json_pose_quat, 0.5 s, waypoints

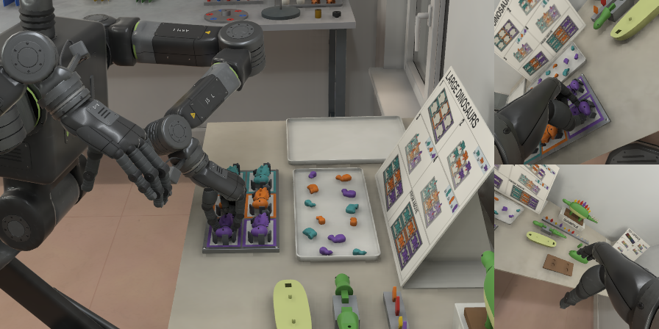R 356 -398 312, 0 0 -100, 100 0 0, 96, tips 15 -12 123, 21 106 124, 4 106 125, -13 107 122, -28 104 102. L 392 -46 37, -3 5 -100, -98 -20 1, 9, tips 15 -28 124, 16 -59 126, 6 -44 66, -10 -42 58, -21 -41 53. Base. Camera 779 -1266 827, -24 86 -46, 97 25 -4
{"right": {"position": [0.356, -0.398, 0.312], "rotation": [0.002, -0.707, -0.707, -0.001], "gripper": 0.096, "thumb": [0.015, -0.012, 0.123], "index": [0.021, 0.106, 0.124], "middle": [0.004, 0.106, 0.125], "ring": [-0.013, 0.107, 0.122], "little": [-0.028, 0.104, 0.102]}, "left": {"position": [0.392, -0.046, 0.037], "rotation": [0.013, -0.774, 0.632, 0.027], "gripper": 0.009, "thumb": [0.015, -0.028, 0.124], "index": [0.016, -0.059, 0.126], "middle": [0.006, -0.044, 0.066], "ring": [-0.010, -0.042, 0.058], "little": [-0.021, -0.041, 0.053]}, "base": [0.000, 0.000, 0.000]}

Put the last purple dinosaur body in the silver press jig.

{"right": {"position": [0.357, -0.398, 0.312]}, "left": {"position": [0.393, -0.045, 0.053], "gripper": 0.025, "thumb": [0.015, -0.016, 0.124], "index": [0.015, -0.074, 0.126], "middle": [0.006, -0.043, 0.069], "ring": [-0.010, -0.041, 0.061], "little": [-0.021, -0.040, 0.056]}}
